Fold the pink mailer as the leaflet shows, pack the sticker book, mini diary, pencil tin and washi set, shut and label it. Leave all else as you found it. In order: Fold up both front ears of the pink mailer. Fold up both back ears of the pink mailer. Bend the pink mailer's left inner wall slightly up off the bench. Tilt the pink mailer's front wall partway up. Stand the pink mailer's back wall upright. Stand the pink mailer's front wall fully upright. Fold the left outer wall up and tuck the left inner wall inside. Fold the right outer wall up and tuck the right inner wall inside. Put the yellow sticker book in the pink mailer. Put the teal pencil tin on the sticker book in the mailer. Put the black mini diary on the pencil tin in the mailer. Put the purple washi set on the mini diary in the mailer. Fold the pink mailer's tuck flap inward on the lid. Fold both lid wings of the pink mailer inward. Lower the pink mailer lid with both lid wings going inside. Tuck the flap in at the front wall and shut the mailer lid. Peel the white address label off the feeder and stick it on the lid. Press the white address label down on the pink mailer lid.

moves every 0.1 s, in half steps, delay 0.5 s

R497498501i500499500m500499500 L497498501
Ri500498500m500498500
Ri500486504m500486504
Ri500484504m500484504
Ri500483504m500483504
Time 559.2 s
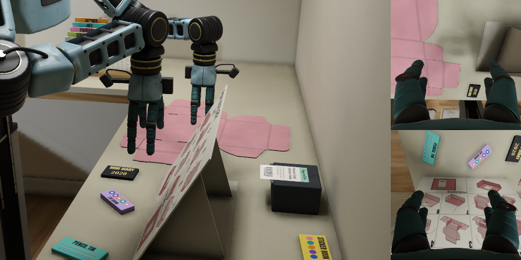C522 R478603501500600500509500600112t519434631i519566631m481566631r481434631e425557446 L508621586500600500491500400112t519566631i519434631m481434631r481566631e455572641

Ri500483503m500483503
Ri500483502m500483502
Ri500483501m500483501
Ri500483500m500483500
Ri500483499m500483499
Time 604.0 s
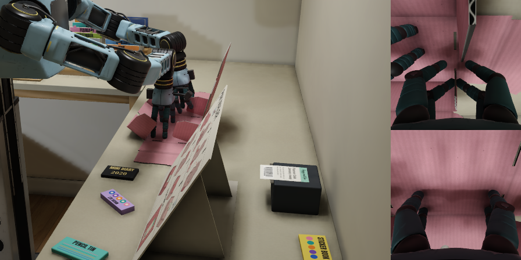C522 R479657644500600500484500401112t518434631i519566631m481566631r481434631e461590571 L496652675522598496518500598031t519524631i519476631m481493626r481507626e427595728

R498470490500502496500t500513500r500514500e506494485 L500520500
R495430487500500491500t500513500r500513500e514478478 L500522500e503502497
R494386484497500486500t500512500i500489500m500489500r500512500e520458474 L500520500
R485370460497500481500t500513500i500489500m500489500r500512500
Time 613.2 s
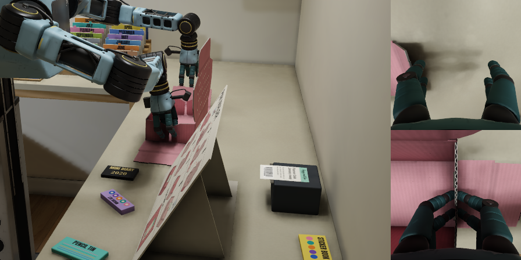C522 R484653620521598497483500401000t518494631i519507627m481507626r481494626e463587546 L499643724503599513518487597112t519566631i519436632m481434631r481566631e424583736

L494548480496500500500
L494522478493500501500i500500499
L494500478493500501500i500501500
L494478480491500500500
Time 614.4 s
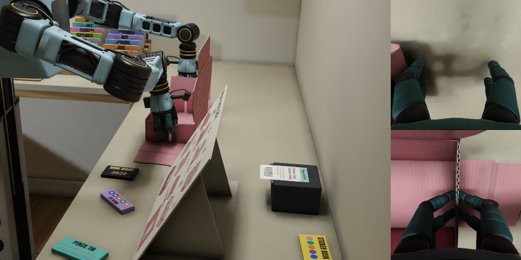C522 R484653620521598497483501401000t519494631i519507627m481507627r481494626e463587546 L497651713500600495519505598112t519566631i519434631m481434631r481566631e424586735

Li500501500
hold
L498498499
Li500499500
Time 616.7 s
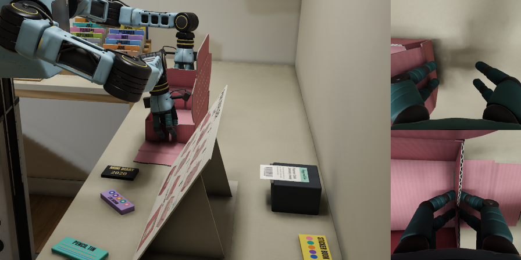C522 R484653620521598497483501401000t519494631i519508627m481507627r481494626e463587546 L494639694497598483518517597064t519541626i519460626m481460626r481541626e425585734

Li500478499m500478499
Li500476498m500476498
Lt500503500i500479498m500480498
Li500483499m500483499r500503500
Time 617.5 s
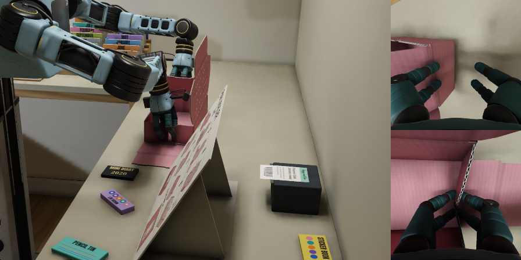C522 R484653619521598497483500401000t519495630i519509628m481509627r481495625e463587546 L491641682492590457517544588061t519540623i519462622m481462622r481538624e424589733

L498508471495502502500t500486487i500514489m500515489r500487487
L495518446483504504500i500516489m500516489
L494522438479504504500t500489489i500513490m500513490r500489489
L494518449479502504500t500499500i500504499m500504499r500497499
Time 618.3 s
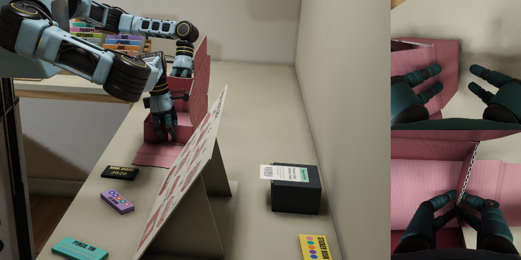C522 R484653619521598497483500401000t520495630i519509628m481509627r481495625e462587546 L491642678490587451517550585038t519527612i519473612m481473612r481529614e425591732

R497502501 L494518478534500493500t500508503i500481509m500481509
R497498501 L495524481548500490500i500477510m500477510r500513506
L495534482558500488500i500478509m500478509
L495544482562502488500i500479509m500479509
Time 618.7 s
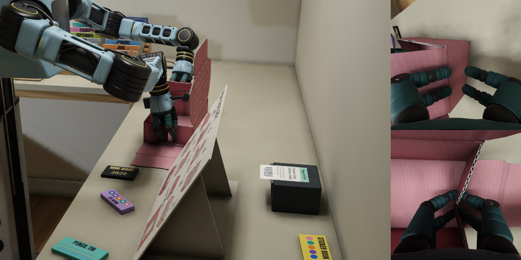C522 R484653619520598496483500401000t520496630i519510628m481510627r481496625e462587546 L490645672488582444516558580011t519517607i519490602m481490602r481513604e425594730

L496556485559502489500i500480510m500479510e536512472
R503502499500500500500 L503502499497500501500i500480510e500500500
L503504499489500504500i500479511m500478511
Li500478511m500478511
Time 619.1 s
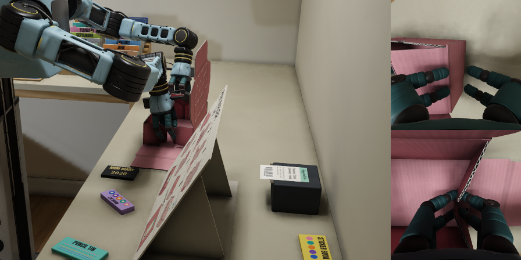C522 R484653619520598496483499401000t520497630i519512629m481511628r481496625e462587546 L490646671492590458518543589027t519524610i519481604m481482604r481523609e427594729

Li500479509m500479509
hold
L499510488
hold
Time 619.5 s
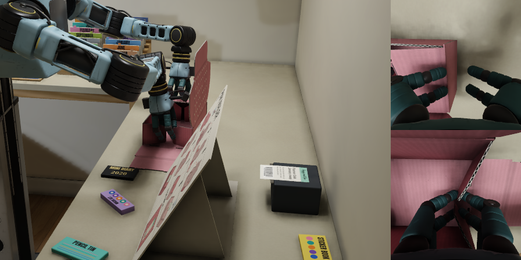C522 R484653618520598496483499401000t520498629i519512629m481511628r481496625e462587546 L491645672494595471519530593032t519525610i519477607m481477607r481525609e430593728

Li500484505m500483505
Lt500502502i500481506m500481506r500502502
L496508494503500499500t500510508i500468509m500468509r500512509
L497500501502498501500t500510508i500467509m500467509
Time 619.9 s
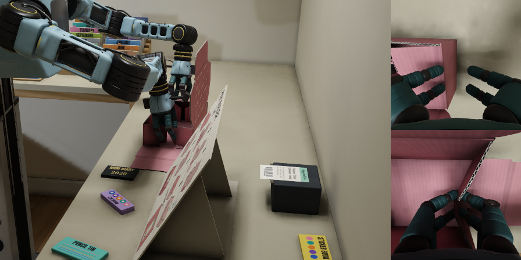C522 R484653618520598495483499401000t520498629i519512629m481511628r481497625e462587546 L491645672494595470519531593035t519525610i519473611m481473611r481525609e429593728

L497498507494498504500t500509507i500469508
Rt499493502 L496496514485500504500i500476503m500478503r500504503
Rm500480490 L497492512474500504500i500483499m500484500
L500486509470500504500i500490498m500490498
L500484504469500506500i500495497m500494498
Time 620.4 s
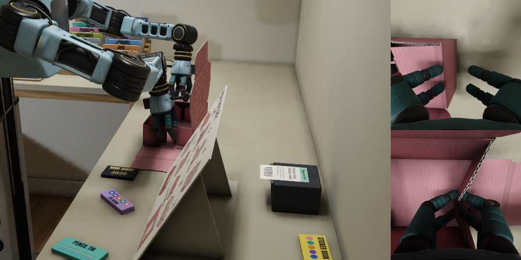C522 R484653618520598495483499401000t520498629i519512630m481512628r481497625e462587546 L491644673495595469519531593045t519530614i519468615m481468616r481530614e429592729

Rm500481491 L499486497469500506500i500497496m500504497
Rt500503499 L497490492474500504500i500500496m500509496
L496494489483500504500i500500495m500510496
L495496491490500502500i500500495
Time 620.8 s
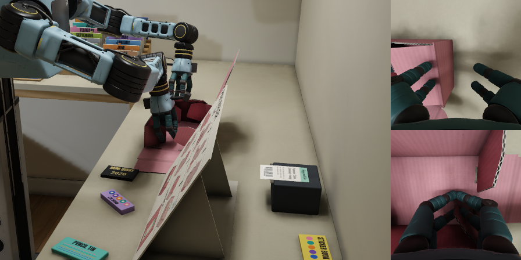C522 R485653618520598496484499401000t518492631i519503626m481513629r481497625e462587546 L491643674492591459518542589069t519537619i519451624m481452623r481536619e426592731

L496498494i500499496
Li500497496
Li500496498
Li500495498
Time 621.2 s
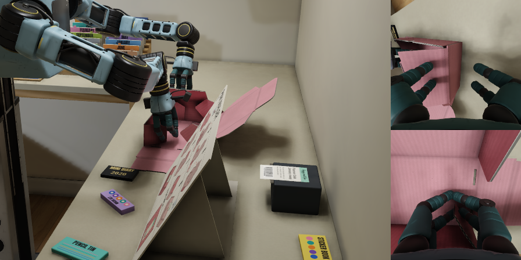C522 R485653619521598496483499401000t518490631i519501625m481512628r481496625e463587546 L491641674490584446516555582065t519537619i519455622m481457622r481536619e425592731

Li500498500
Li500499501m500501500
Li500499501
L496502498
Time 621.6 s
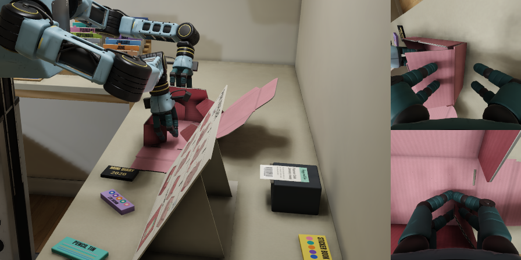C522 R485653619521598496483499401000t518490631i519501625m481512628r481496625e463587546 L491640673489581442515559579057t519537619i519463619m481463619r481536619e425593731

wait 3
R500502491 L506486520508502497500t500502502i500498504m500497503r500503504
R502502486 L513468541519502495500t500511511i500484514m500485512r500515513
R503502479 L519436556541502492500t500526512i500469512m500473512r500527512
R503502477 L514410552560502487500t500525509i500471508m500475509r500525508
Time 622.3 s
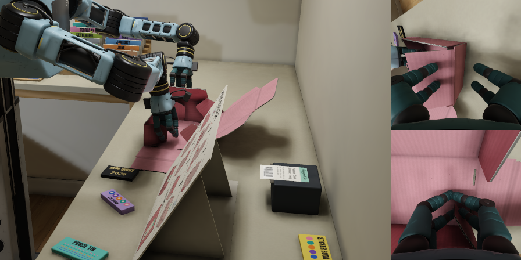C522 R485653619521598496483499401000t518490631i519501625m481512628r481496625e462587546 L491640673489581442515559579057t519537619i519463619m481464619r481536619e425593731

R502502475 L496396518576502485500i500483502
R502502475 L476400474582500483500t500507500m500492500r500508500
R500502474 L458428427566500485500i500500499e564480469
R499502473 L444460393544500489500e564486463
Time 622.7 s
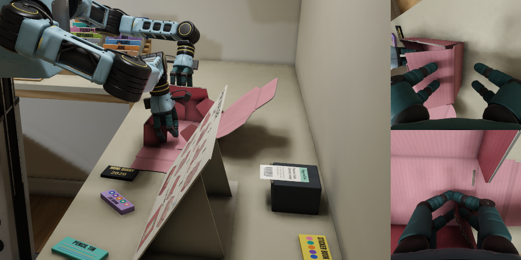C522 R485653618521598496483499401000t518490631i519501625m481511628r481496625e462586545 L492638677489584447517554583071t519543626i519456627m481456626r481544626e426590732

R498502475 L437490374525500493500e562492457
R497504477 L433510370514500497500e564492449
R496502483 L436538382509500500500e555502450
L444564399e541516452
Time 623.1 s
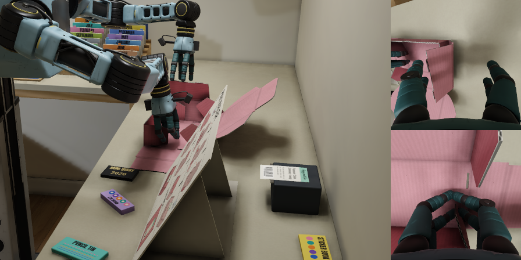C522 R486653614521598496483499401000t518490631i519501625m481510628r481496625e462586541 L491623680496599484521516596112t519565631i519433632m481435631r481565631e433584730

L455574423502500501500
L467568446
L479546469
L488524484
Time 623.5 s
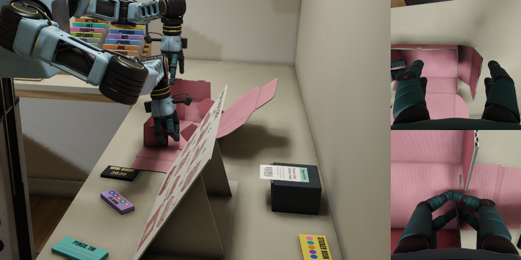C522 R486653611521598496483500401000t518490631i519501625m481510628r481496625e461586539 L483621664500600500521500598112t519566631i519434631m481434631r481566631e441583725

hold
L497502497
hold
hold
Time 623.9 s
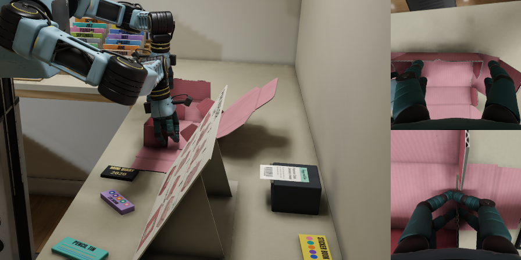C522 R486653609520598496483500401000t518490631i519501625m481509628r481496625e461586538 L475632649500600503520497598112t519566631i519434631m481434631r481566631e446587718

hold
L498522499
L498548499
L497570501
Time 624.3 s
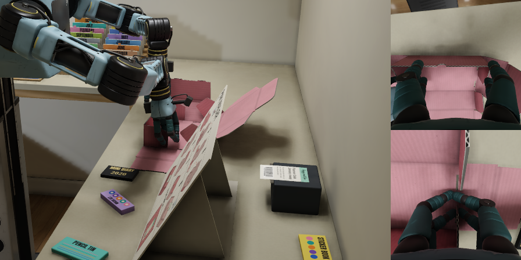C522 R486653609520598496483499401000t518490631i519501625m481509628r481496625e461586538 L475634648500600502521498598112t519566631i519434631m481434631r481566631e446588717

L497580501
L500586500
L500586500
L500574500
L500558500
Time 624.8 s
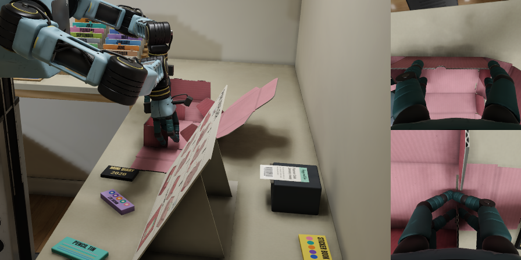C522 R486653609520598496483500401000t518490631i519501625m481509628r481496625e461586538 L475640648500600502521498598112t519566631i519434631m481434631r481566631e445590717

L498536499
hold
hold
Lm500502501
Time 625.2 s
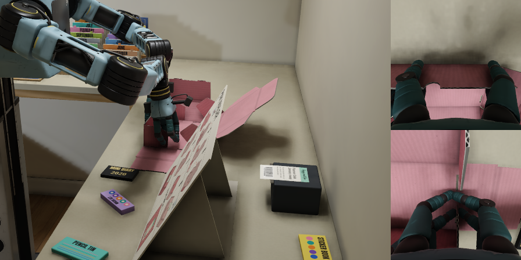C522 R486653609520598496483499401000t518490631i519501625m481509628r481496625e461586538 L475654648500600502520498598112t519566631i519434631m481434631r481566631e443594716

hold
Lm500502501
Rt500502500i500496498m500492497r500505498 Lr500498501
Rt500501500i500501500m500499500r500499500 Li500501500m500503501
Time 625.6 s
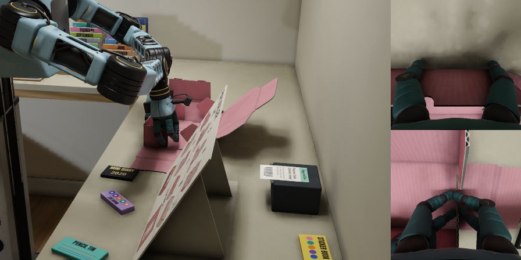C522 R485653609521598496483499401000t518490631i519501625m481509628r481496625e461585538 L475657648501600500521499598112t519566631i519434631m481433630r481567631e442595716

R502494496500502500500t500498500i500502500m500502500r500498500
R507476490502504501500t500496499i500504500m500504500r500496500
R520460485502506501500t500487499i500512502m500513501r500488502 Lr500497501
R539452480502506501500t500487499i500516504m500516502r500482504 Lm500503502
R552456481t500490500i500517505m500511502r500486504
R553466484t500496500i500512504m500504502r500492503
R542478490i500508502m500501501r500497502 Lm500504502r500496502
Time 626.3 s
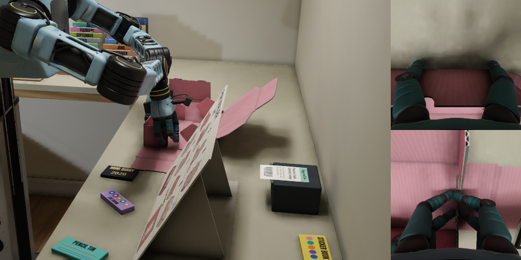C522 R485653609520598496482499402000t518489632i519503625m481511628r481493626e461585537 L475657648501600500521500598112t519566631i519434631m481433630r481567631e442595717

R525488493i500505501m500500501r500498501
Lt500500499
hold
Li500500501
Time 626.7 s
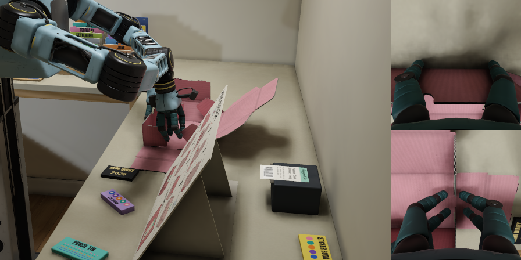C522 R490646607520598496480500402023t518477631i519515628m481523630r481480629e461582535 L475657648501600500521500598112t519566631i519434631m481433631r481567630e442595717

Lm500504502r500495502
Lt500501500
Lm500505502
L500512500505500502500
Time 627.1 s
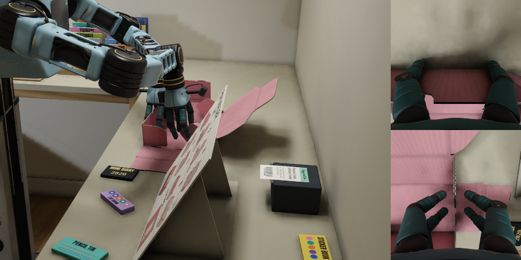C522 R496644606520598496479500402031t518476631i519523630m481524631r481477630e462580535 L475657648502600500521500598112t519566631i519434631m481433631r481567631e442595717

R503502499
Lt500500501r500494502
Li500500499
R500500500 Lt500499501
hold
Lm500506502
Rt500508500i500492500
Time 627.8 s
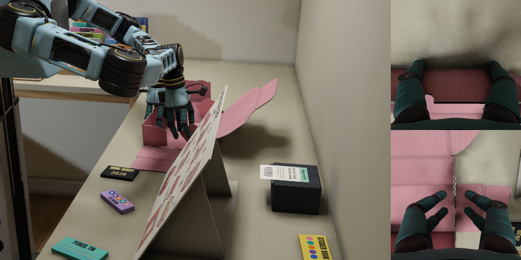C522 R496644606520598496479500402032t518476631i519524631m481524631r481476630e462581535 L475657648502600500521500598112t519567631i519434632m481433631r481567631e442595717

Rt500514500i500486496
Rt500514500i500485495
Rt500511499i500485494 Lt500499500m500507503
Ri500486493 Lr500494502
Ri500487494r500499501
Rt500504499i500487492
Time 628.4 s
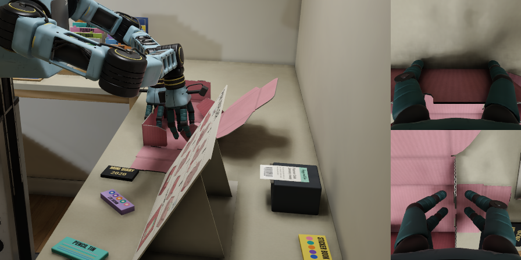C522 R496644606520598496480500402030t518477631i519523631m481524631r481476630e462581536 L475657648502600500521499598112t519566631i519434631m481433631r481566631e442595717

Rt501507499i500487492 Lt500500499m500508503
Rt501510498i500487492 Li500501501r500494503
Rt501513497
Rt500515495 Lt500501500
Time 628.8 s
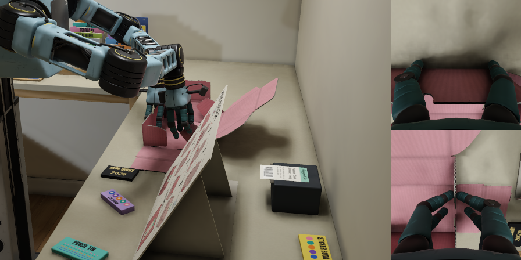C522 R496644606520598496480500402000t518491631i519506625m481524631r481476630e462581536 L475657648502600500521499598112t519566631i519434631m481433631r481566631e442595717

Rt500516493
hold
Lm500508503r500493502
hold
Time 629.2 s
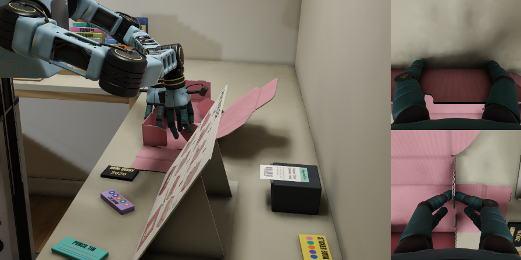C522 R496644606520598496480500402000t519491632i519505625m481524631r481475631e462581536 L475657648502600500521500598112t519565631i519434631m481433631r481567631e442595717

R488508501
R471524507
R456536511 Lm500509504
R451544511 Lr500493503
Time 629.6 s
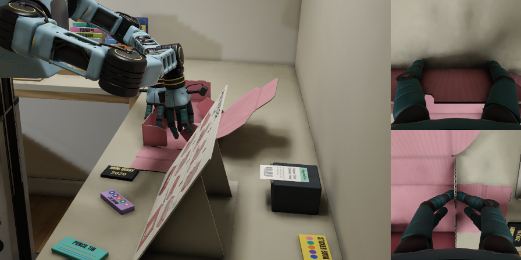C522 R496643606520598496480501402000t519493632i519506626m481524631r481475631e462580535 L475657648502600500521499598112t519566631i519434631m481433631r481567631e442595717

R457548509t499499499
R465548504t498499498
R475540502t498499496
Rt498505494 Lm500509503r500492502
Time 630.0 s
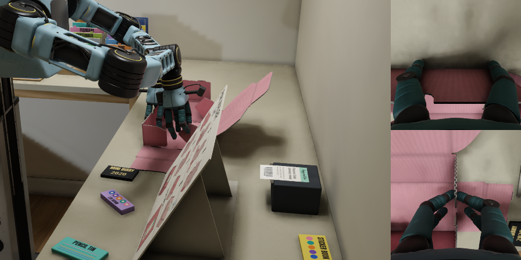C522 R494645607521598496480501402000t519494632i519507625m481524631r481475631e462581536 L475657648502600500521499598112t519566631i519434631m481433631r481566631e442595717

Rt498511493
Rt499517493 Lt500500501i500500499
hold
hold
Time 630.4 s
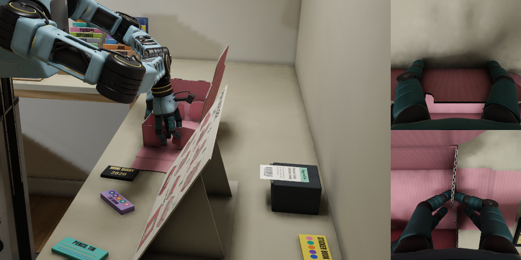C522 R486652608521598496480500402000t518487632i519501622m481524631r481475631e461585537 L475657648502600500521500598112t519566631i519434631m481434631r481567631e442595717

Lr500492503
Ri500489494 Lm500510503
Rm500492500r500508500 Lt500499500
Rm500486497r500514496 Li500499500
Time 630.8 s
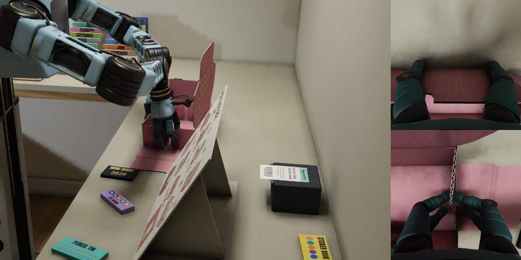C522 R486653608521598496479501402000t517489630i519502622m481524631r481475631e460586537 L475657648502600500521500598112t519567631i519434631m481434631r481566631e442595717

Rm500485496r500515496 Lt500499499
Rm500485495r500515495
Rm500486494r500514494
Rm500486493r500514493
Rm500487493r500514493 Li500500501
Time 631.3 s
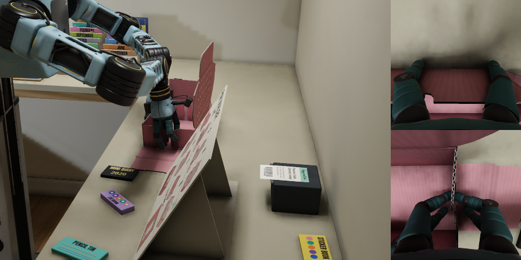C522 R486653608520598496479501402000t517489630i519503623m481519631r481480631e460586537 L475657648502600500521500598112t519566632i519434631m481433631r481566631e442595717

Rm500487493r500513493 Lt500501500r500491504
hold
hold
L500494500t500487500i500513500m500515501r500485501
